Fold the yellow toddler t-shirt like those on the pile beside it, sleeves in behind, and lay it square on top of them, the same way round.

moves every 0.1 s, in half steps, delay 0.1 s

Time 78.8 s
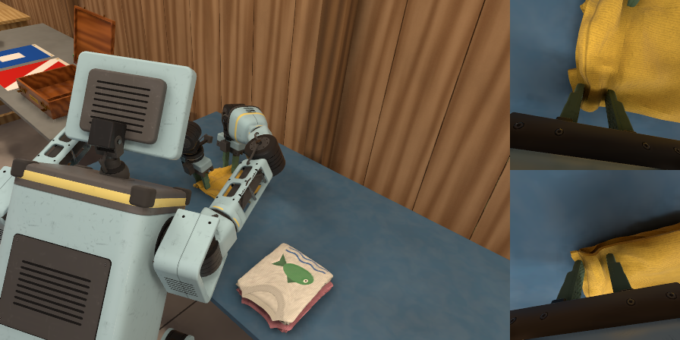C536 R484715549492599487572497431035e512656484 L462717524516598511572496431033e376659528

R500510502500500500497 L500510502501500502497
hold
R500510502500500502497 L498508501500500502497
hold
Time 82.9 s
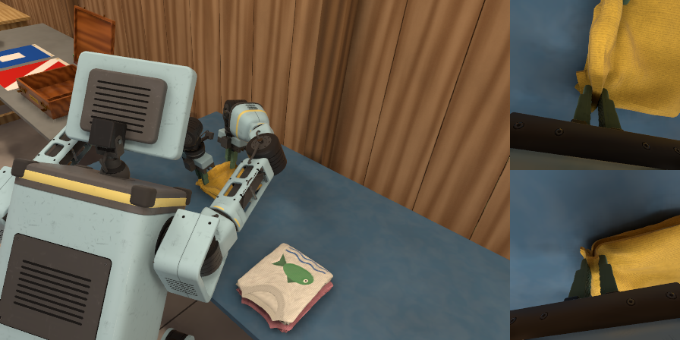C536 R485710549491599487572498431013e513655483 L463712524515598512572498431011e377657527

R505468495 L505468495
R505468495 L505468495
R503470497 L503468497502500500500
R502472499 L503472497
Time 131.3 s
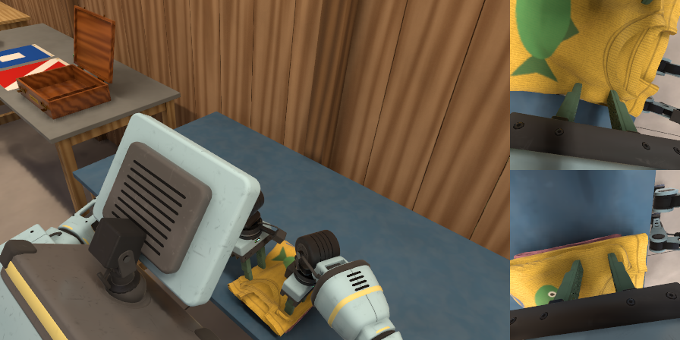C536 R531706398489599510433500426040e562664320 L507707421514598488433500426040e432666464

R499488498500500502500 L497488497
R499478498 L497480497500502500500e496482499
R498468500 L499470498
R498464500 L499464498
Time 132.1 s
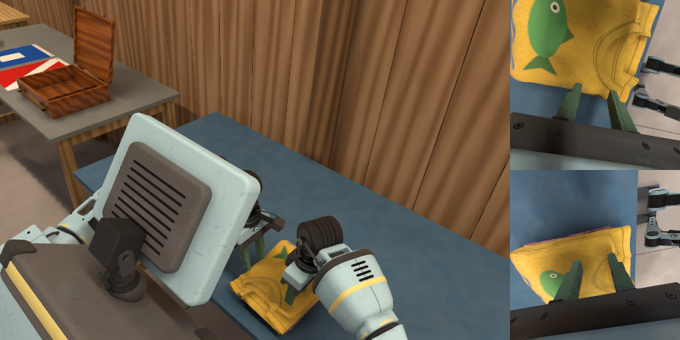C536 R530694397488599510433500426040e561660320 L506695420515598488433501426040e431660463

R495462495502500499500 L495464495502500499500
R495464495503500497500 L495464495502500499500
R497466495503500497500 L495466495503500497500e493474496
R497470497 L497470495
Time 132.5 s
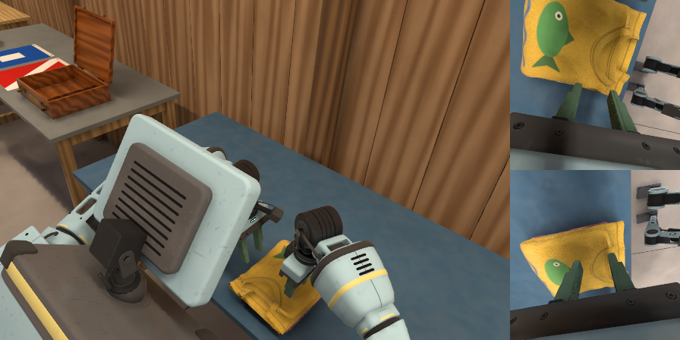C536 R529686396490599513433503426040e560655319 L504687418516598489433503426040e431656462

R497474497502500499500 L497474497502500499500
R499480498 L499480498
R499488498 L499488498500500498500
hold
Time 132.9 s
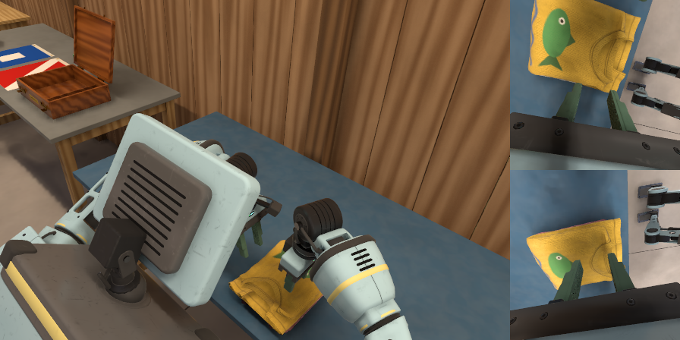C536 R529680395491599514433505426040e559652319 L504682418518598491433505426040e431651461

hold
hold
R506504508500500500505 L506502508500500502505
R512506517 L515504514498500501500
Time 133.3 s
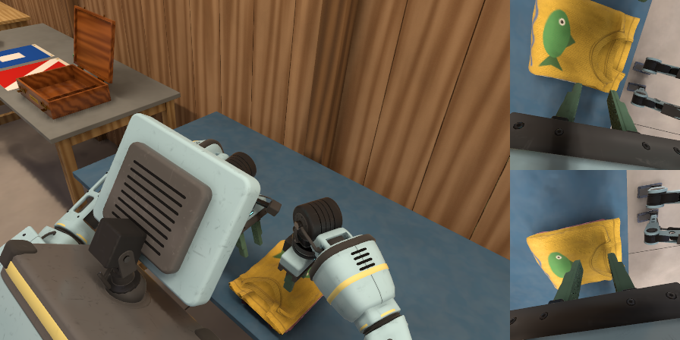C536 R529680395491599514433505426040e559652319 L504682418518598490433505426041e430651461

R517506523500500502500 L522508520
R521508526499500504500 L524508522498498501500
R522510528499500504500 L525510523496498501500
R522512528 L527512523
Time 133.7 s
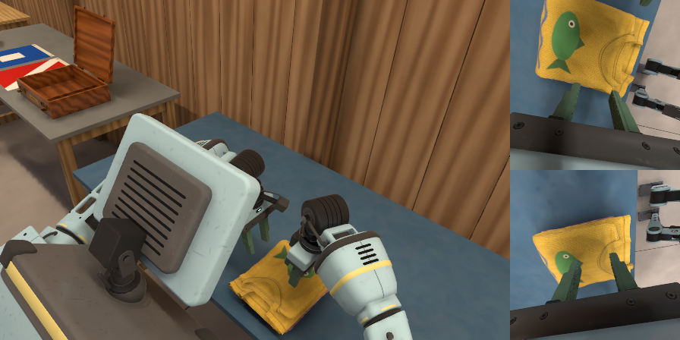C536 R533682400489599513433503426045e559653322 L509683422517598488433503426045e433653461

R524514530500502502500 L529514525498500500500
R526516531501500504500 L530514528496500501500
R526518531501500504500 L530518528
R524520530 L529522525498500500500e514508493
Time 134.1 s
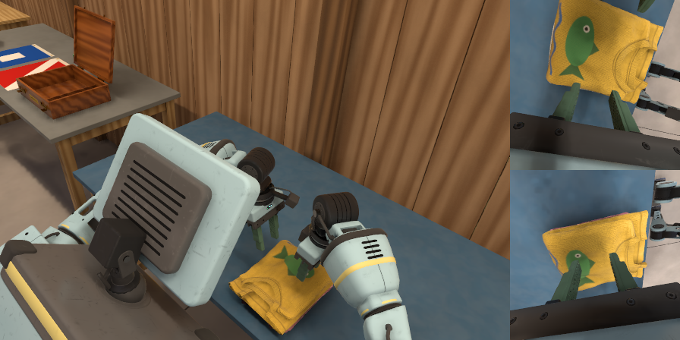C536 R538685407487598513433501426045e559655327 L515686428516598485433500426045e436656459

R524522530501500502500 L529522525499500498500e509508496
R524524528 L526522527499500498500
R524526528501500502500 L527528525499500498500
R521528526503500503500 L525530523497500497500
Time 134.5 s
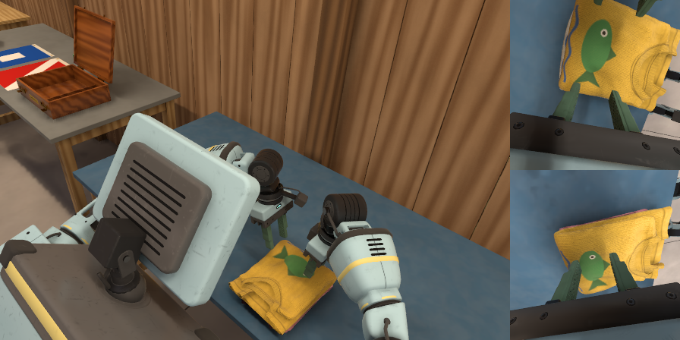C536 R543690413485598514433500426045e558658331 L521691433517597484433500426045e438658458

R516530520 L518530519
R511530513 L511528513
R506528508 L507528506500500498500
R503524503e501504494 L504524501
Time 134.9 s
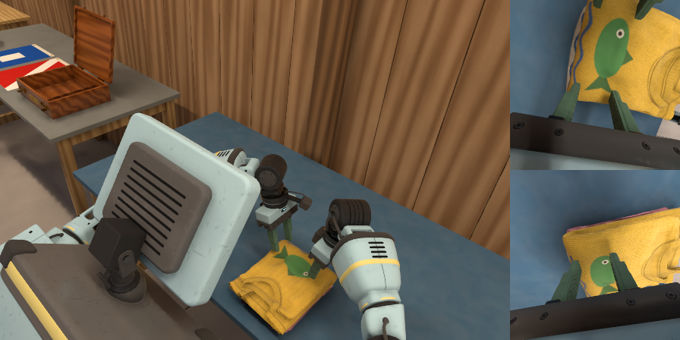C536 R547697417484598515433500426045e558662334 L525698437518597483433499426045e440663458

R500522500 L500524500
R500520500 L500520502
R500522500 L500522502
R500516500 L502516500
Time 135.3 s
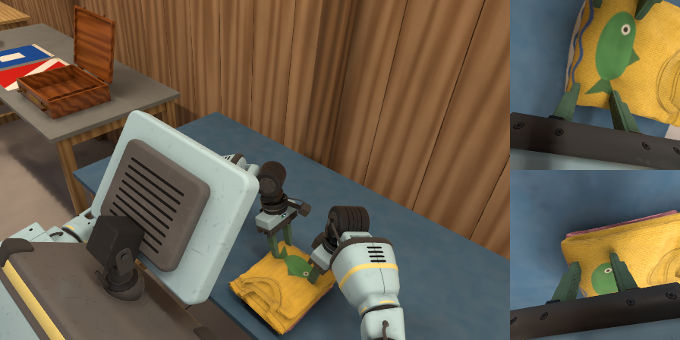C536 R547702417484598515433500426045e558663334 L525703437519597483433500426045e440665458

R500514500 L500512500
R500510500 L500510500
R500506500 L500508500
hold
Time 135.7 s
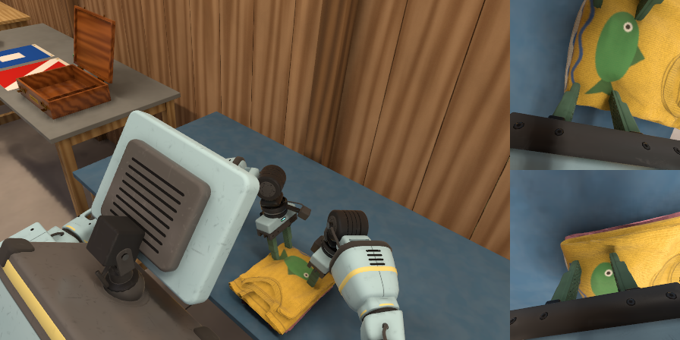C536 R547704418484598515433500426044e559665333 L525706437519597483433500426045e440667459

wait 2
R500502500
L500502500
R500504500 L500504500
L500504500
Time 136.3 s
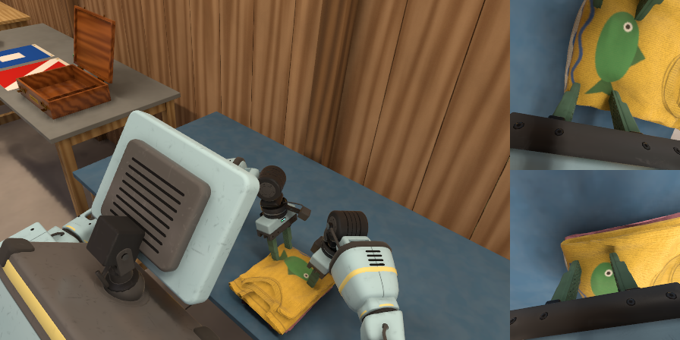C536 R547705418484598515433500426044e559665333 L525706437519597483433500426045e440667459

R500502500
R500502500 L500504498
R500504500
hold
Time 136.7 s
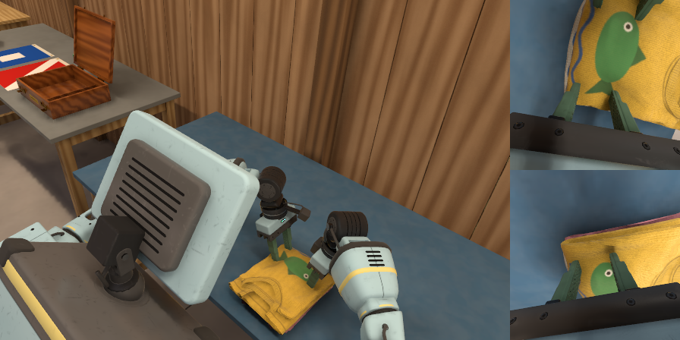C536 R547705418484598515433500426044e559665333 L525707437519597483433500426045e440668459

R500502502 L502502500
R500502502 L502504500
R500504500
L500502500
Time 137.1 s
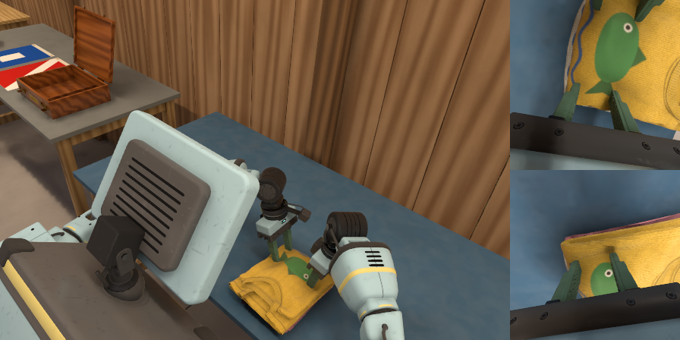C536 R547706418484598515433500426044e559666333 L526707437519597483433500426045e440668459

R498502500 L500502498
R498502501 L500504500
R500504502 L500504500
hold
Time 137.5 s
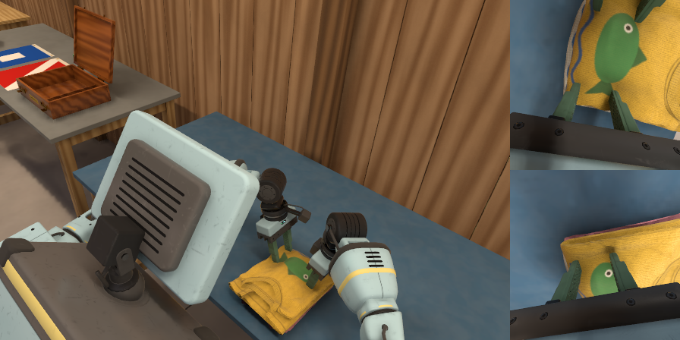C536 R547706418484598515433500426044e559666333 L526708437519597483433500426045e440668459

R500502500 L500502500
R500504500 L502504499
hold
hold
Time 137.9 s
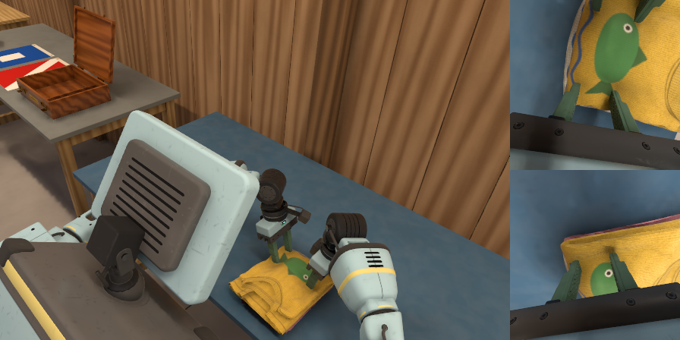C536 R547707418484598515433500426044e559666333 L526708437519597483433500426045e440668459

R498502500 L500502500
R498504501
L500504500
hold
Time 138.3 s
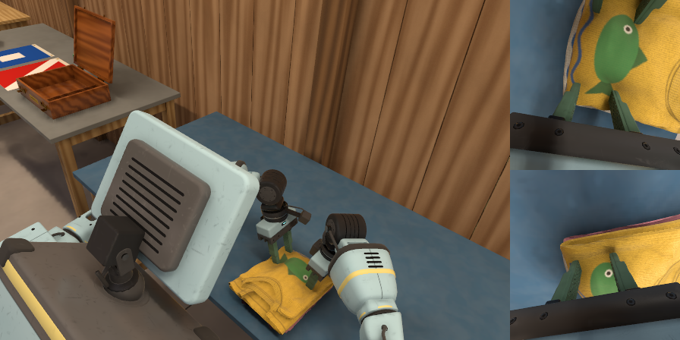C536 R547707418484598515433500426044e559666333 L526709437519597483433500426045e440669459

R500502500
hold
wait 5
R500502500 L500504500
R500504500 L500506500
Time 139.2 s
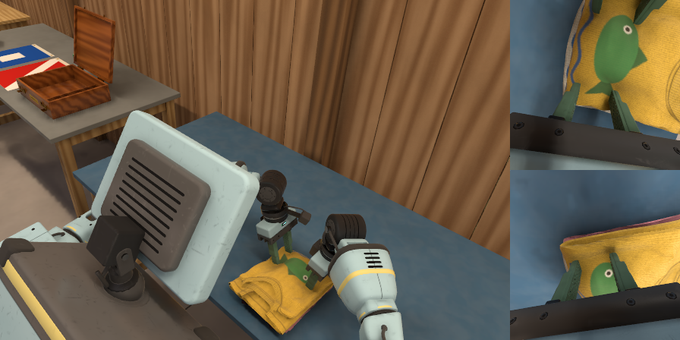C536 R547707418484598515433500426044e559667334 L526709437519597483433500426045e440669459

R500506500 L500506500
R500508500 L502506500
L502506500
R500506500 L500506500
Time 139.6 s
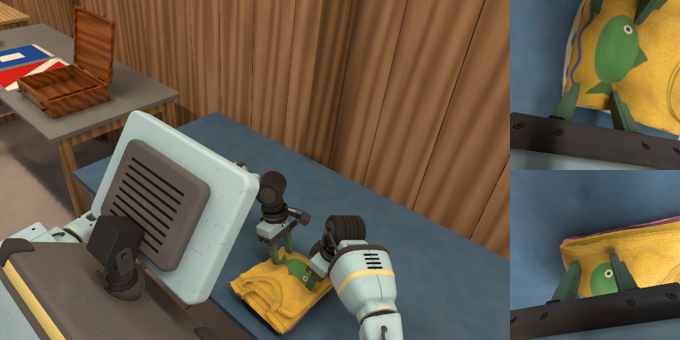C536 R546708418484598515433500426044e559667333 L526710437519597483433500426045e440669459

hold
hold
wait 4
R500494500 L500496500
R500486500 L500486500
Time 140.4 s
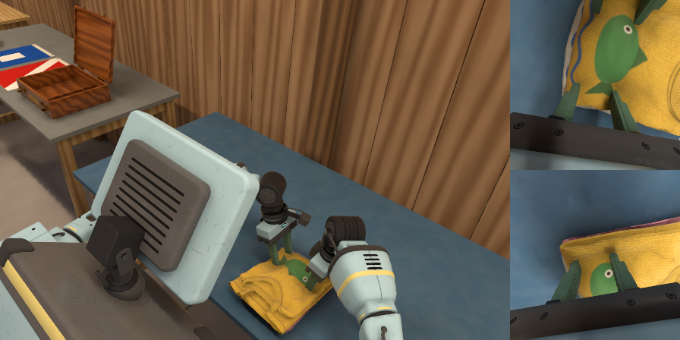C536 R546709418484598515433500426044e559667333 L526710437519597483433500426045e440670459

R500480500 L500480500
R500476500 L500476500
R502470500 L500470500
R502468500501500502500 L500466500
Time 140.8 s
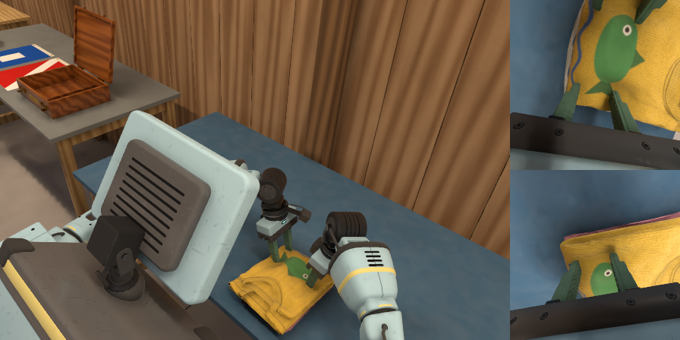C536 R546705418484598515433500426045e559665334 L526706437519597483433500426045e440668458

R502466499 L500466500
R500464498500500500500 L498464501
R500462498 L498462501
R501462496 L496462499
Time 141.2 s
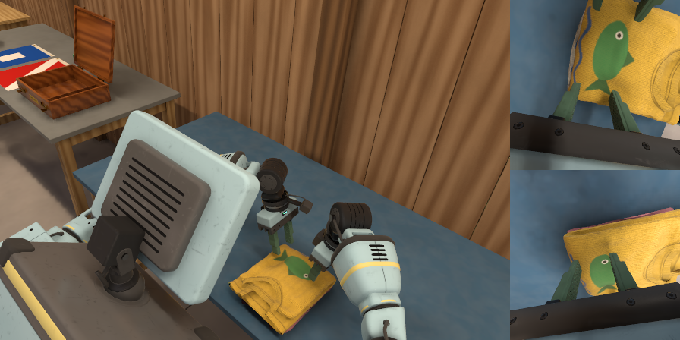C536 R547697418483597516433500426045e558662334 L526699437519597483433500426045e441664458

R500460492498500500500 L493460496e497472497
R498460489499500498500 L491460496501500502500
R498476493 L492476498
hold
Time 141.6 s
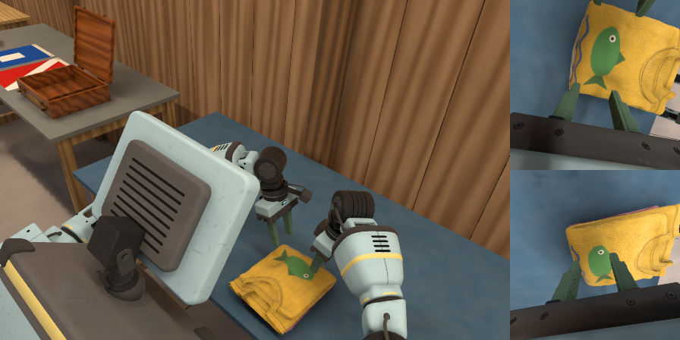C536 R547689416484598515433500426045e557658334 L524690437518597483433500426045e440659457

hold
L500500502
R499496498500500500540 L498496500500500500540
R496482491498500500540 L491480496502500500540
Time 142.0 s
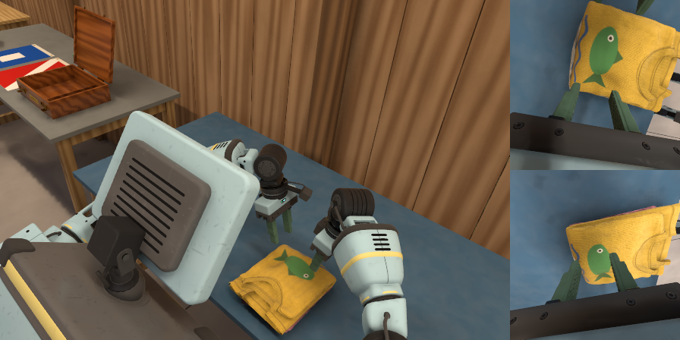C536 R547688416484598515433500426045e557658334 L524689436518597483433500426045e440658456

R492466482497500497540 L481464491502500500540
R489460479495498495540 L476458490503500503540
R489462477497498497531 L476462488503500503537
R489466477497500497500e496474489 L478466489503500503500
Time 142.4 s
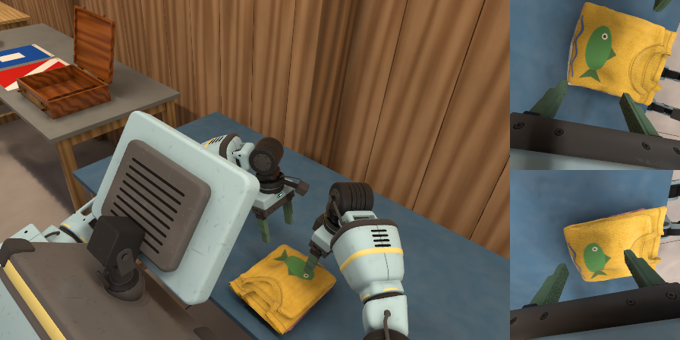C536 R545682412486598513433500426093e557654333 L520683435517597485433500426087e439655457

R491468477 L478470489501500504500
R489472477497500497500 L476470488501500504500
R491476477497500497500 L476474488503500503500
R491476477499500498500 L476478488
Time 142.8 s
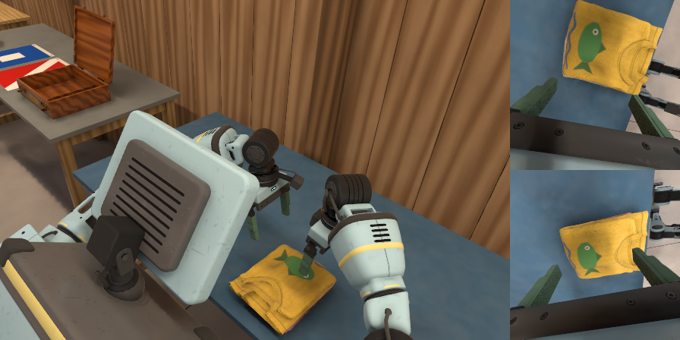C536 R542675407488599510433500426110e556650330 L515676432515598487433500426110e437650456

R489478477499500498500 L476480488501500502500
R489482479 L478484489
R490486481496500499500 L482486490501500502500
R494488484 L484488490e492486500
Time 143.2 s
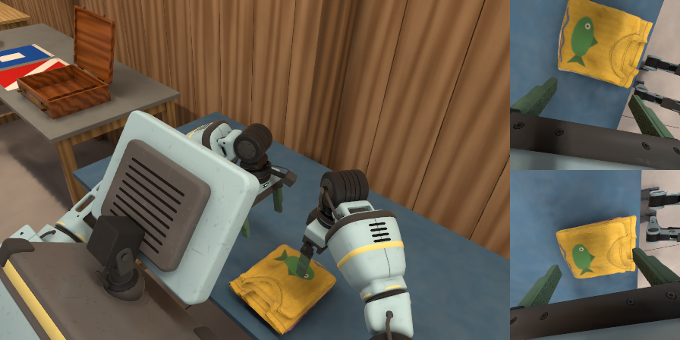C536 R540670402490599510433500426110e556647328 L510671430513598489433500426110e435648457

R493490486499500498500 L487490493501502502500
L493494496
hold
hold
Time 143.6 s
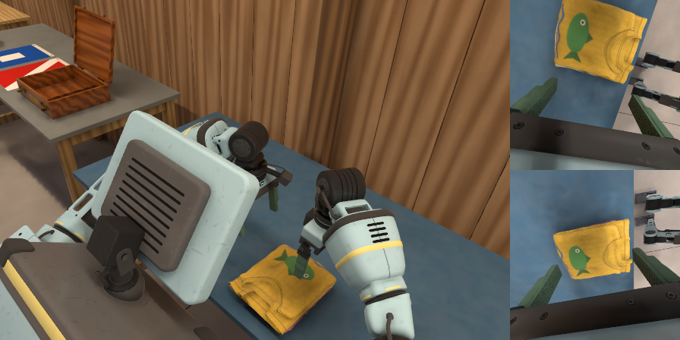C536 R539668399491599508433500426110e556646326 L507669428512599490433500426110e434646457

hold
hold
hold
hold
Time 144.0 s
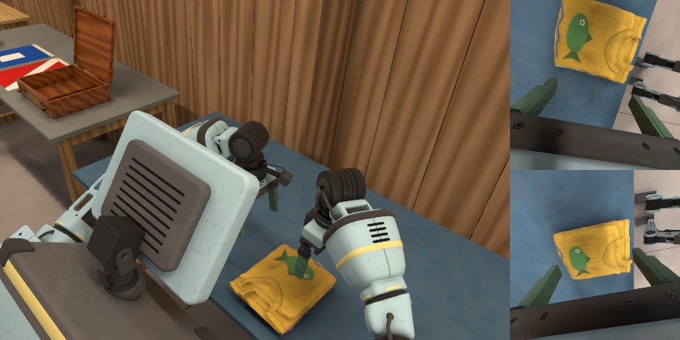C536 R539668400491599508433500426110e556646326 L507669428512599489432500426110e434646457

hold
hold
hold
hold
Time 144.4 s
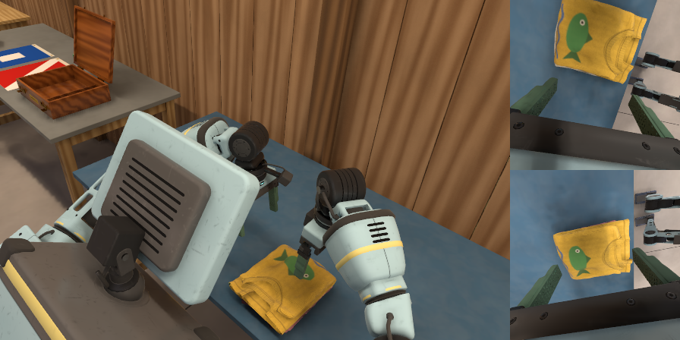C536 R539668400491599508433500426110e556646326 L507669428512599489432500426110e434646457

hold
hold
hold
hold
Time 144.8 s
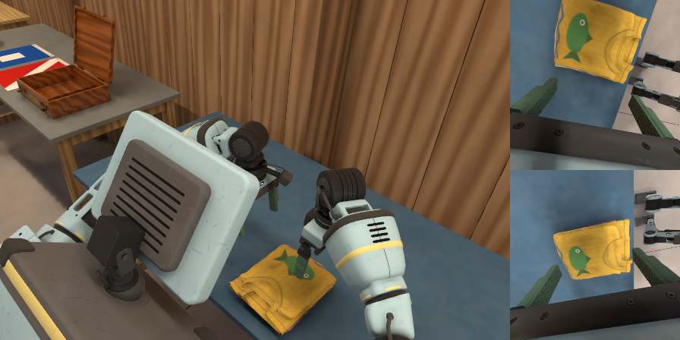C536 R539668400491599508433500426110e556646326 L507669428512599489432500426110e434646457

done
